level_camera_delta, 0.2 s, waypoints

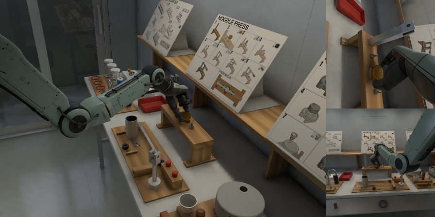R 102 602 1040, 43 89 -16, 39 -2 92, 34, tips 20 20 149, 19 91 150, 8 54 76, -14 52 68. Camera 746, 1 49 87, 100 -2 0

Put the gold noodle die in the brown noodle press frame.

R502501503501500499485t500519497i502482497m500499501r500500500
